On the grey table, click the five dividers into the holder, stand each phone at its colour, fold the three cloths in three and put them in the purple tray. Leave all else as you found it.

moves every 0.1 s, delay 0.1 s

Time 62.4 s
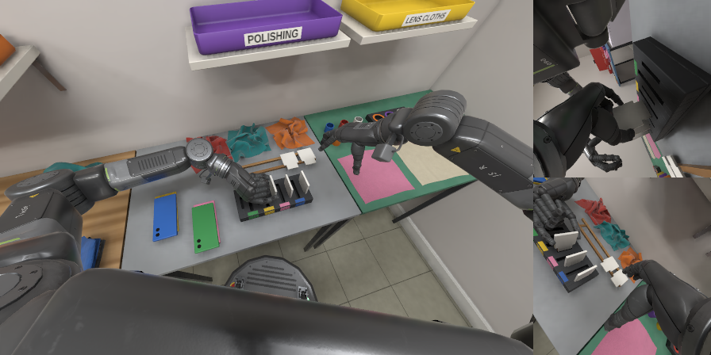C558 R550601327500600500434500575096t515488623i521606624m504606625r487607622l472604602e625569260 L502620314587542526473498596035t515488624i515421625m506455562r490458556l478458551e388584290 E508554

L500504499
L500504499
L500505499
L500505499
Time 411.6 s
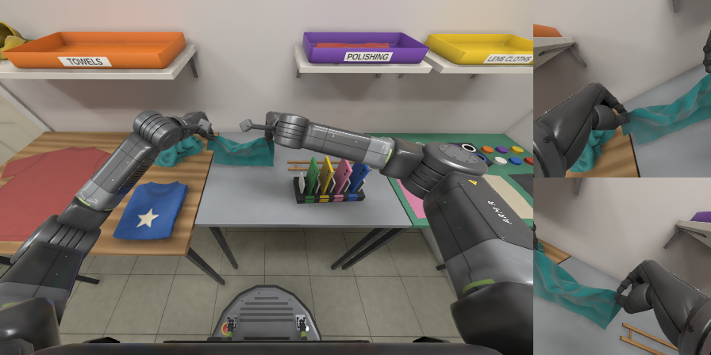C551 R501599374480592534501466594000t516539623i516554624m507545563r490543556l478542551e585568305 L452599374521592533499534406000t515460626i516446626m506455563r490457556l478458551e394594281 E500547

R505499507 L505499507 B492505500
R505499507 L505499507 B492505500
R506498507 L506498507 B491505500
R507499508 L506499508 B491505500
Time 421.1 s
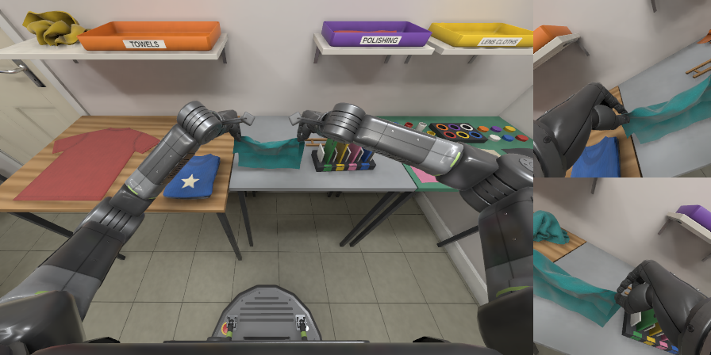C551 R528597369479594526501474597000t516539623i516554624m507545563r490543556l478542551e607565292 L476597369518595526500526403000t515460626i516446626m506455563r490457556l478458551e411596292 E500547

R500500470495500500500 L499499470495500500500e492500496
R501500471494500499500 L499501471494500500500
R500501471494500499500e507494495 L499502471494500500500
R500501473494500500500 L500501473494500500500
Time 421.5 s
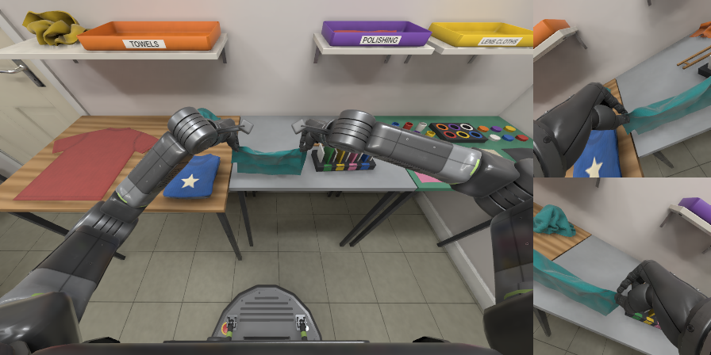C551 R529597356479596519501481598000t516539623i516554624m507545563r490543556l478542551e610564289 L476597356518597519500519402000t515460626i516446626m506455563r490457556l478458551e408597290 E500547

R500501475495500500500 L500501476495500500500
R499501480496499500500 L500501481496500500500
R499501485497499500500 L500501485497501500500
R500500492498500500500 L500500491
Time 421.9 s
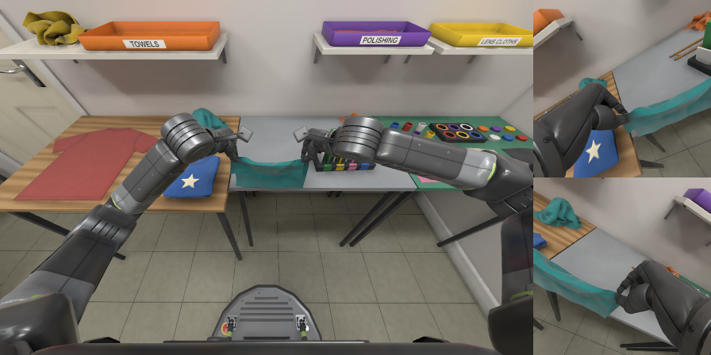C551 R529598346479597512501487599000t516539623i516554624m507545563r490543556l478542551e613563287 L476598346518598512500512401000t515460626i516446626m506455563r490457556l478458551e407598288 E500547

L499499497499500500500
hold
hold
hold
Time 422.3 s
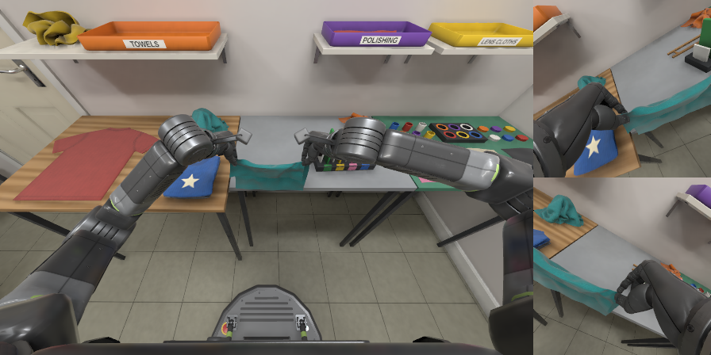C551 R529598344479597511501489599000t516539623i516554624m507545563r490543556l478542551e613563286 L475598344518598510499510401000t515460626i516446626m506455563r490457556l478458551e407599288 E500547

hold
R499499498
R498498498
L499499499
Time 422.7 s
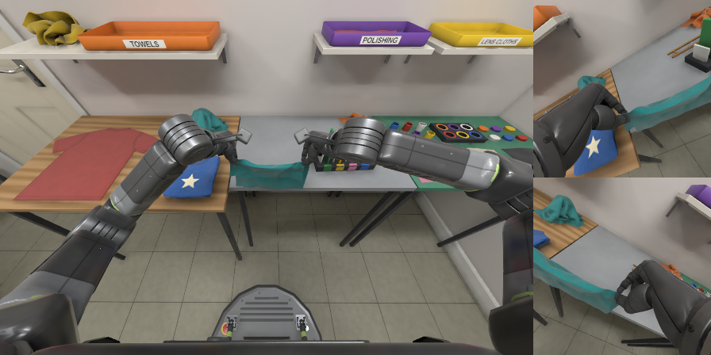C551 R529598344479597511501489599000t516539623i516554624m507545563r490543556l478542551e613563286 L475598344518598510499510401000t515460626i516446626m506455563r490457556l478458551e407599288 E500547

hold
hold
hold
hold
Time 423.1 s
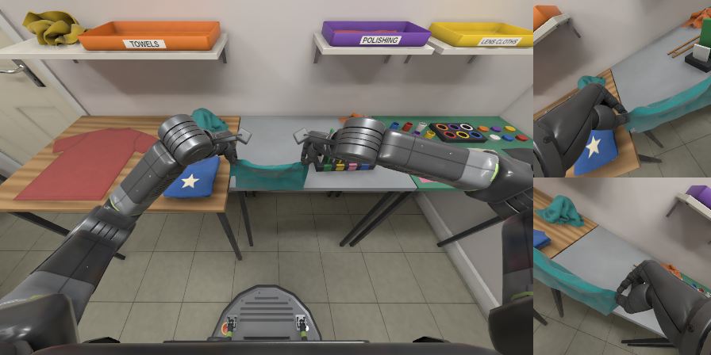C551 R528598344479597511501489599000t516539623i516554624m507545563r490543556l478542551e613563287 L475598344518598510499510401000t515460626i516446626m506455563r490457556l478458551e407599288 E500547

hold
hold
hold
hold
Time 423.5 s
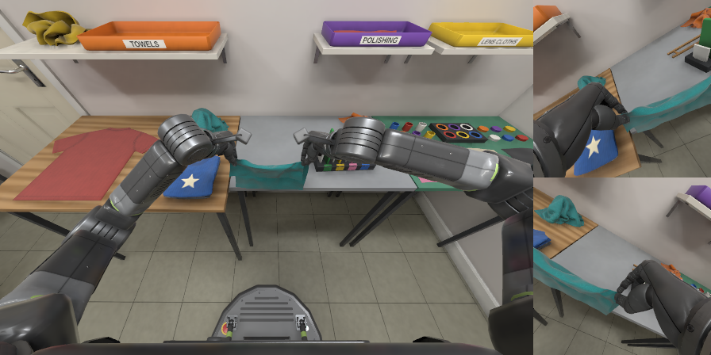C551 R528598344479597511501489599000t516539623i516554624m507545563r490543556l478542551e613563287 L475598344518598510499510401000t515460626i516446626m506455563r490457556l478458551e407599288 E500547

hold
hold
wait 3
R500504499499500500500 L500504499
R500510499 L500510499499500500500
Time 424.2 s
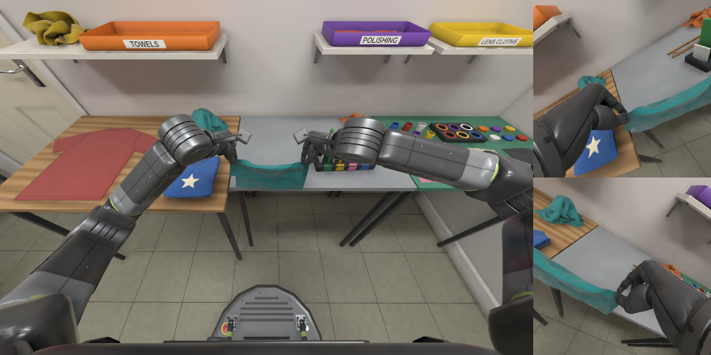C551 R528598344479597511501489599000t516539623i516554624m507545563r490543556l478542551e613563287 L475598344518598510499510401000t515460626i516446626m506455563r490457556l478458551e407599288 E500547

R499516499499500500500 L500516499
R499519500498500500500 L499519499498500500500
R499523500 L499523499498500500500
R500525500498500500500e499508499 L500525500498500500500
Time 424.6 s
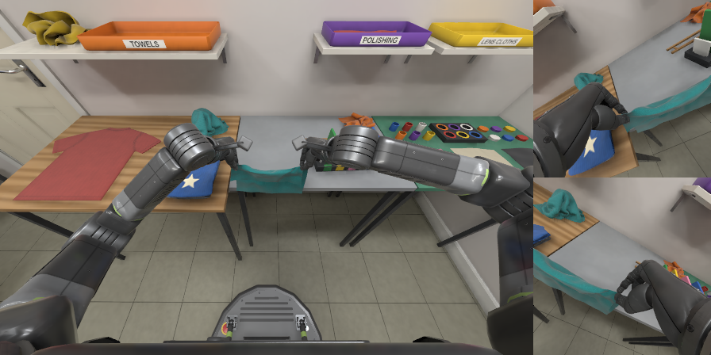C551 R528605344479597508501492600000t516539623i516554624m507545563r490543556l478542551e612566286 L475605344518598508499508400000t515460626i516446626m506455563r490457556l478458551e406601285 E500547

R500526499498500500500 L500526500498500500500
R500525501498500500500 L499525501498500500500
R500523505497500500500 L499523505497500500500
R500520510497500500500 L500521510497500500500
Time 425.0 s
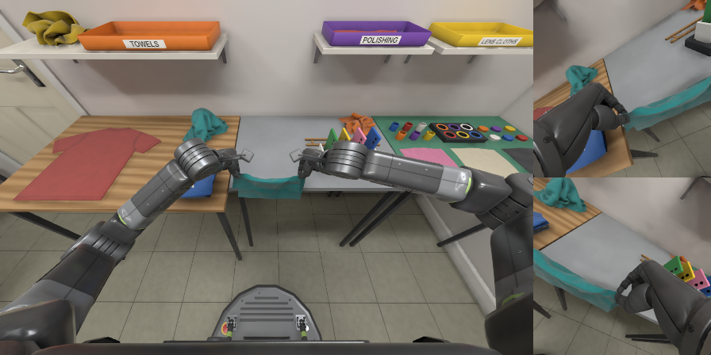C551 R528617344479598504501496600000t516539623i516554624m507545563r490543556l478542551e611571286 L475617345518598504499504400000t515460626i516446626m506455563r490457556l478458551e406606280 E500547

R500518515497500500500 L500517516497500500500
R500515520497500500500 L500515519497500500500
R500513522497500500500 L500513522497500500500
R499512522497500500500 L499512522497500500500
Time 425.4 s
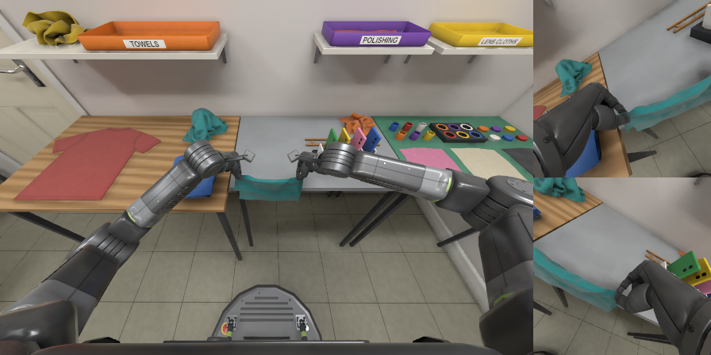C551 R529625352479598499500501600000t516539623i516554624m507545563r490543556l478542551e607574289 L475626352517598499499499400000t515460626i516446626m506455563r490457556l478458551e409606282 E500547

R499510523497500500500e487500511 L499510524498500500500e508493511
R500508524e487498511 L500508524498500500500
R500506525499500500500 L500506525
R500506525 L500506524499500500500
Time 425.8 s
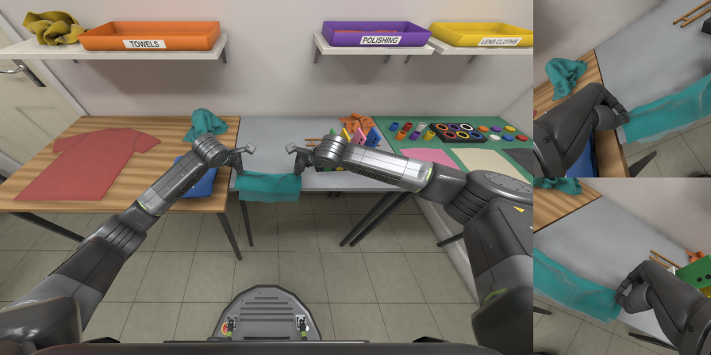C551 R529630361479598496500505600000t516539623i516554624m507545563r490543556l478542551e603574292 L475630361517598495499495400000t515460626i516446626m506455563r490457556l478458551e412604286 E500547

R500505524 L499505523
R500505521499500500500 L500505521
R500504516 L500504516500499500500
R500501512 L500502512
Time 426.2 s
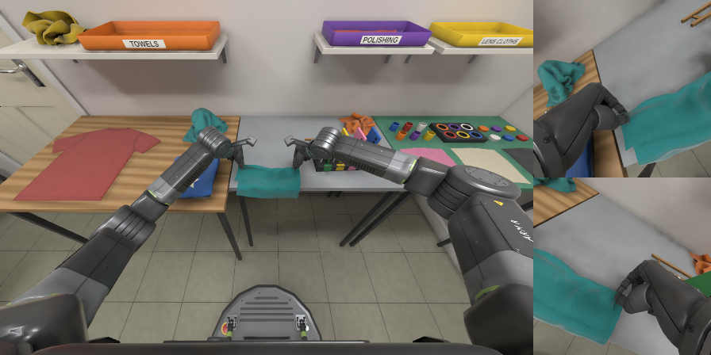C551 R529633371479598494500507600000t516539623i516554624m507545563r490543556l478542551e597575296 L475633371517598493499494400000t515460626i516446626m506455563r490457556l478458551e417602290 E500547

R500500505 L499500506500500500500
hold
R499499499
hold
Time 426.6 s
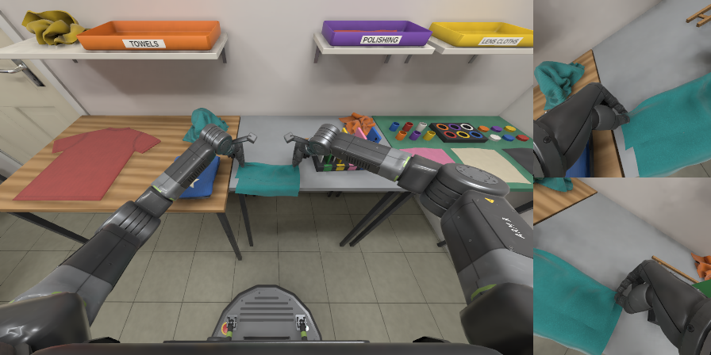C551 R529634374479598493500507600000t516539623i516554624m507545563r490543556l478542551e595575297 L475634375517598493499493400000t515460626i516446626m506455563r490457556l478458551e419601292 E500547

hold
hold
hold
hold
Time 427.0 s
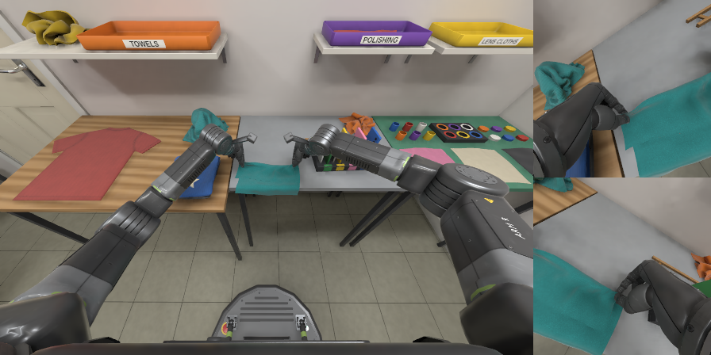C551 R529634374479598494500507600000t516539623i516554624m507545563r490543556l478542551e595575297 L475634375517598493499493400000t515460626i516446626m506455563r490457556l478458551e419601292 E500547

hold
hold
hold
hold
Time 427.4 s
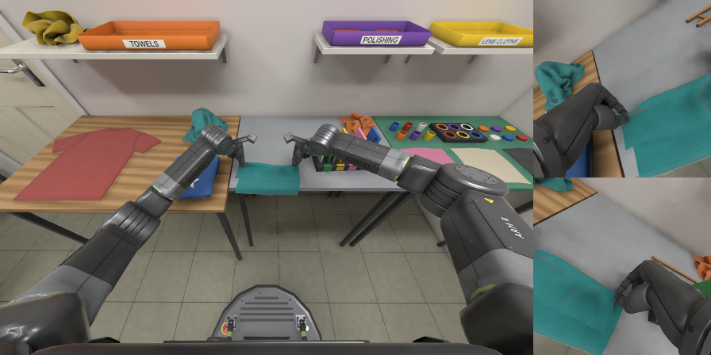C551 R529634374479598494500507600000t516539623i516554624m507545563r490543556l478542551e595575297 L475634375517598493499493400000t515460626i516446626m506455563r490457556l478458551e419601292 E500547

R502498506 L502499501
R504498512 L504499502
R503499510 L504499501
R502499503
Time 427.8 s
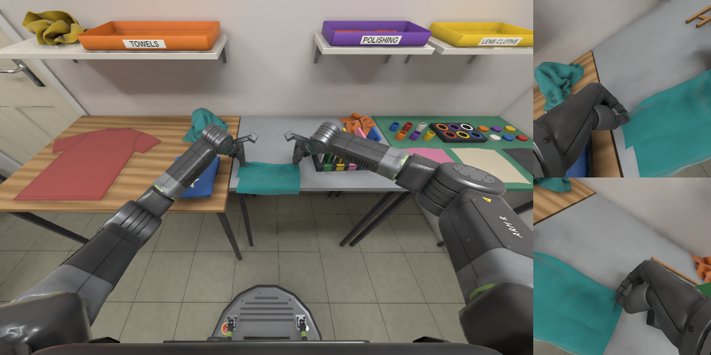C551 R529633377479598494500507600000t516539623i516554624m507545563r490543556l478542551e594575298 L476634375517598493499493400000t515460626i516446626m506455563r490457556l478458551e420601292 E500547

hold
hold
R500499499
hold
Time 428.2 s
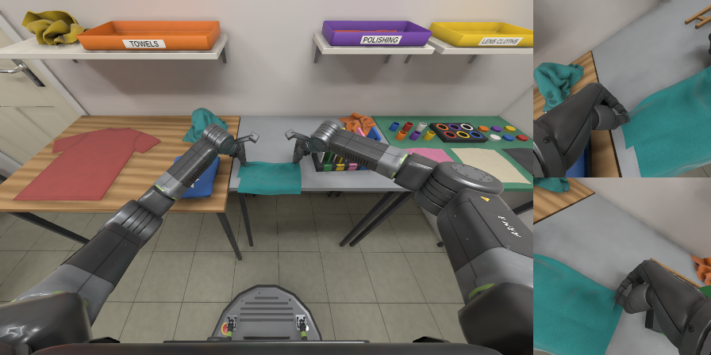C551 R530633378479598494500507600000t516539623i516554624m507545563r490543556l478542551e593575298 L477634375517598493499493400000t515460626i516446626m506455563r490457556l478458551e420601293 E500547

hold
hold
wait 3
R500500504 L500500500
R500500508 L500500501
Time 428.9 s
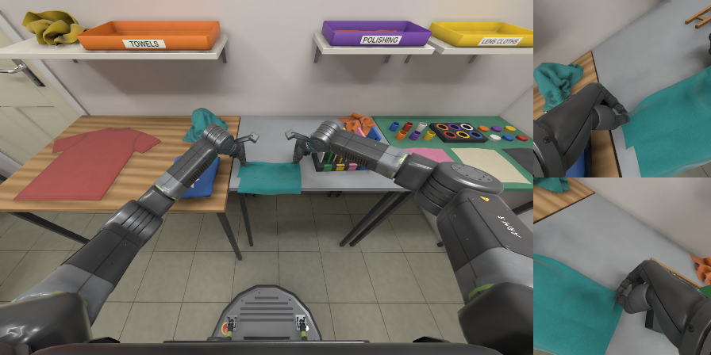C551 R530634378479598494500507600000t516539623i516554624m507545563r490543556l478542551e593575298 L477634375517598493499493400000t515460626i516446626m506455563r490457556l478458551e420601293 E500547

R499500505 L500500501
hold
hold
hold
hold
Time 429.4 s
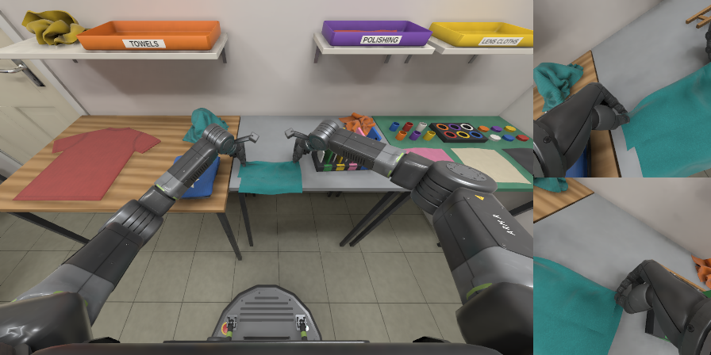C551 R530634380479598494500507600000t516539623i516554624m507545563r490543556l478542551e592575299 L477634376517598493499493400000t515460626i516446626m506455563r490457556l478458551e421601293 E500547

hold
R500498500t500507498i501494498 Lt501485495i503516494r500499500
Rt499500500i500501500m500500502r500499502l500500501 L499498499t501495498i501506498m500501504r500501503l500501501
R500497499t499490501i499511501m500500505r500499504l501498505 L499497499t500510499i499492499m500502508r500502508l501502505
R500496499t499485501i499515501m500499506r500498506 L500496499t500516499i498485499m500501507r500502506
R500495499i499514501r500499504l500499503 L500495499t500518499i498483499m500499505l500501504
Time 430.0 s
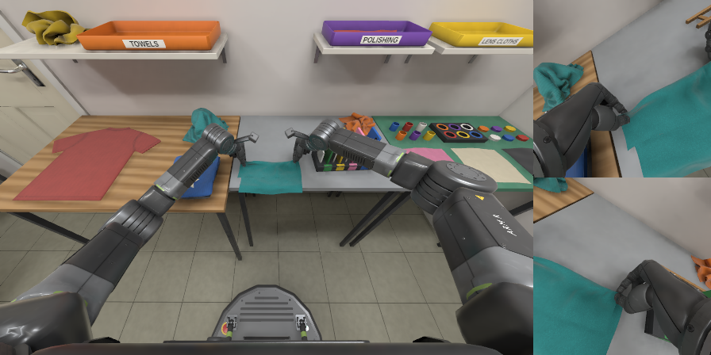C551 R530634380479598494500507600000t516537623i516556624m507545565r490542558l478541553e592575299 L477634376517598493499493400000t515461625i516445626m506456567r490459559l478459553e421601293 E500547

R499494499m500500503l500500502 L500494499t500511499i499489499m500499503r500500502
R499493499r500500502l500500502 L500493499t500504500i500497500r500500502l500500502
R500492499m500500502 L500492499m500500502r500500502
R500490499m500500502r500500502l500500502 L499491499t500499500r500500502l501500502
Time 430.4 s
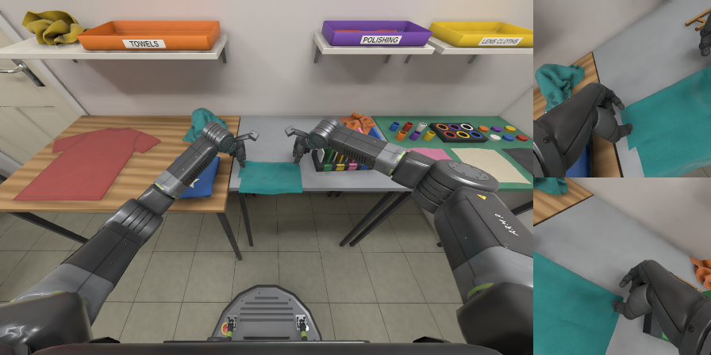C551 R530632380479598494500507600018t515524624i515570626m507545570r490541563l478540557e592574299 L477632376517598493499493400020t515477624i515429625m506456573r490459564l478460557e421600293 E500547

R500489499r500500502 L499490499m500500501
Ri500499500m499500502 L500492499
R500497499l501499501 Ll500501501
Rr500499501
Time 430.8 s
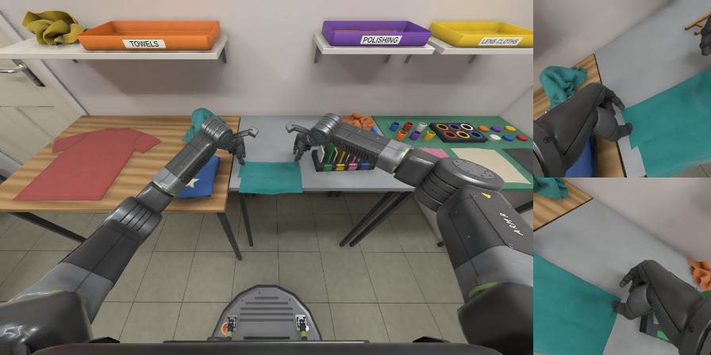C551 R530629381479598494500507600019t515524624i515570626m506544572r490541565l478540559e592573299 L477629376517598493500493400018t515476624i515430625m506456574r490459565l479460559e421599294 E500547

Rm500500501
R499498498t500497500i500503500 Lt500503500i500497500
R499496494503500500500t500494500i500506500e505496498 L500496495503500500500t500506500i500494500
R500493488507500500500t500494500 L500493491507500500500t500506500
R501491480510500500500 L499491485510500500500
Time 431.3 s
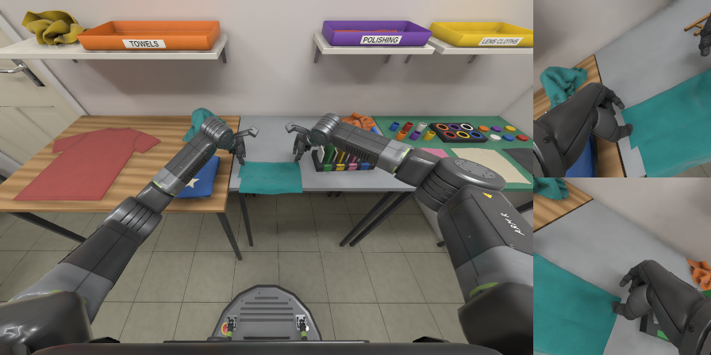C551 R530628380479598495500505600022t515521624i516573626m506544574r490540566l479539560e593572299 L477628375517598495499495400022t515479624i515427626m506456574r490459566l478461559e420599293 E500547

R500491475512500501500 L500491479512500500500
R500492470515500501500 L500492474515500501500
R500495466516500502500 L500495471516500501500
R500498465516499502500 L500498470517500501500e481516472
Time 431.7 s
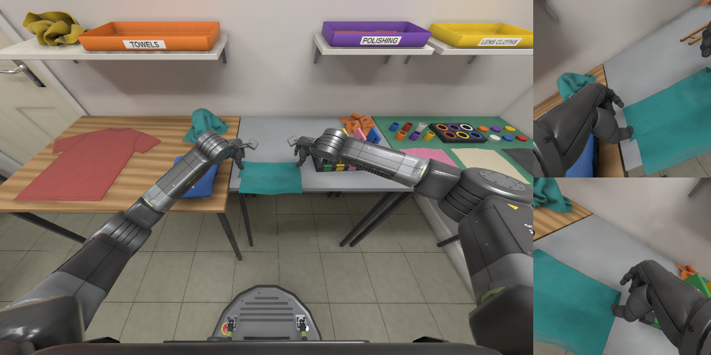C551 R530625369478596516501484599028t515518624i515576626m506544574r490540566l479539560e606576289 L477625367517597516499516401028t515482624i515424626m506456574r490459566l478461559e411607283 E500547

R500500466517499502500 L500500470517500501500e483515471
R501502469517499502500 L499502471516500501500
R502504471517499502500e513519474 L499504473516499501500
R502506471517499501500e511519474 L499506473517499501500
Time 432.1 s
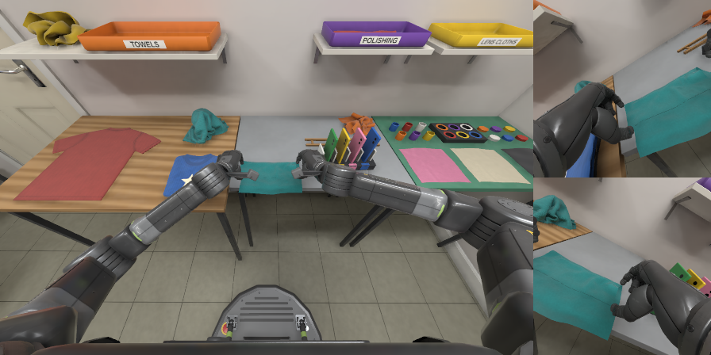C551 R530625358475590536500463593028t515518624i515576626m506544574r490540566l479539560e612582280 L476624357515592537499537407028t515482624i515424626m506456574r490459566l478461559e405612273 E500547

R501507471517499501500e508520474 L499506474517500500500
R501509474516500501500e505521475 L498508476517500500500
R501513476516500501500e502521476 L499513477516500501500
R501519483513500501500 L499520483513500501500
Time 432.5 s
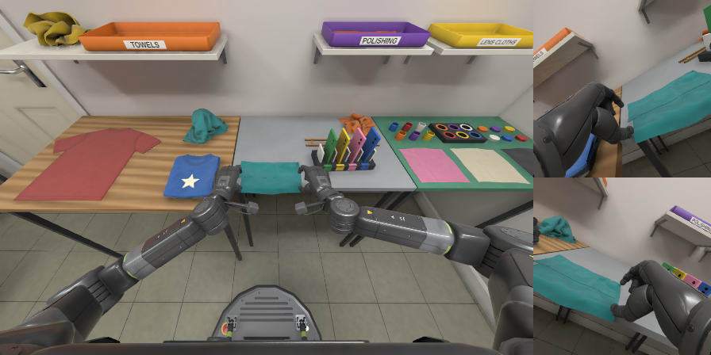C551 R531627347474578557500441581028t515518624i515576626m506544574r490540566l479539560e615591270 L476627347515580559500559419028t515482624i515424626m506456574r490459566l478461559e402618258 E500547

R500524491510499500500 L499525492509500500500
R499526501506499500500 L500526501505500500500
R499524508 L500523508503500500500
R500518510 L499519510e506503502
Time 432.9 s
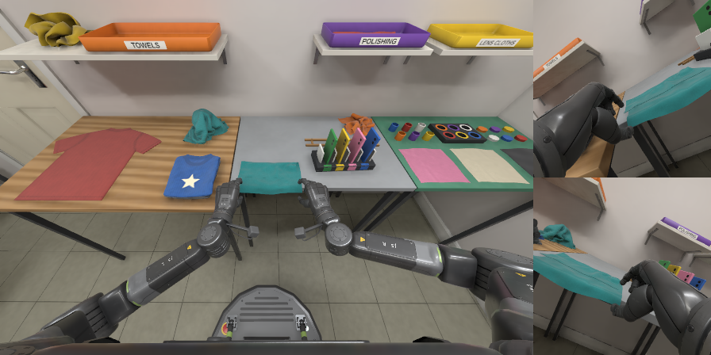C551 R531637343473568568500430571028t515518624i515576626m506544574r490540566l479539560e614599264 L476637343515571569499570429028t515482624i515424626m506456574r490459566l478461559e404623247 E500547

R500513509 L499514509
R500507505 L500506505
L500501502
hold
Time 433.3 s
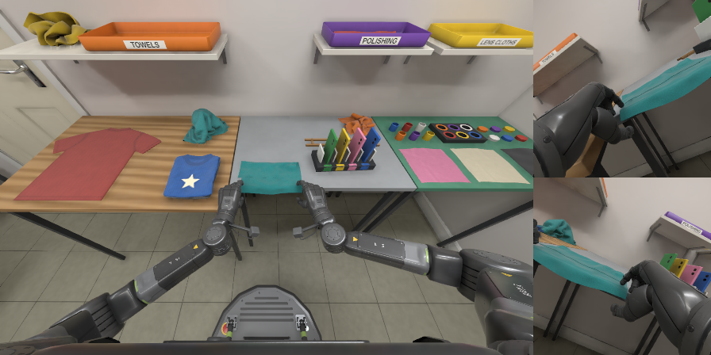C551 R531643346472568568500429571028t515518624i515576626m506544574r490540566l479539560e611602264 L476643346515570570499571429028t515482624i515424626m506456574r490459566l478461559e406624247 E500547

hold
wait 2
R500499501 L499500500
hold
R500499501
